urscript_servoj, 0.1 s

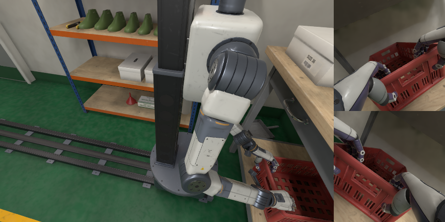R joints -10 14 -13 77 61 -8 -45, 468 -190 379, 34 18 -92, 91 18 37, 46, tips 15 17 125, 21 78 125, 4 77 125, -12 78 122, -28 80 110. L joints -2 3 -42 70 113 21 -84, 449 -41 387, 33 -30 -89, -93 6 -37, 45, tips 15 -17 124, 21 -77 126, 4 -78 126, -12 -78 121, -28 -82 108. Torso joints 504. Base. Camera -17 -556 1174, -15 72 -67, 97 22 3
servoj([-0.1690, 0.2476, -0.2318, 1.3373, 1.0635, -0.1390, -0.7835]) # right
rq_move(133) # right
set_thumb([0.015, 0.017, 0.125]) # right
set_index([0.021, 0.078, 0.125]) # right
set_middle([0.004, 0.077, 0.125]) # right
set_ring([-0.012, 0.078, 0.122]) # right
set_little([-0.028, 0.080, 0.110]) # right
servoj([-0.0267, 0.0495, -0.7322, 1.2174, 1.9758, 0.3728, -1.4709]) # left
rq_move(134) # left
set_thumb([0.015, -0.017, 0.124]) # left
set_index([0.021, -0.077, 0.126]) # left
set_middle([0.004, -0.078, 0.126]) # left
set_ring([-0.012, -0.078, 0.121]) # left
set_little([-0.028, -0.082, 0.108]) # left
set_torso([0.504])
set_base([0.000, 0.000, 0.0000])

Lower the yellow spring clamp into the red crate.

servoj([-0.2266, 0.1557, -0.0799, 1.4702, 0.8956, -0.2902, -0.7382]) # right
rq_move(127) # right
set_thumb([0.015, 0.015, 0.125]) # right
set_index([0.021, 0.079, 0.125]) # right
set_middle([0.004, 0.078, 0.125]) # right
set_ring([-0.012, 0.079, 0.122]) # right
set_little([-0.028, 0.081, 0.110]) # right
servoj([-0.0324, 0.1021, -0.7780, 1.3574, 2.1857, 0.4518, -1.6496]) # left
rq_move(128) # left
set_thumb([0.015, -0.016, 0.124]) # left
set_index([0.021, -0.078, 0.126]) # left
set_middle([0.004, -0.079, 0.125]) # left
set_ring([-0.012, -0.079, 0.121]) # left
set_little([-0.027, -0.082, 0.109]) # left
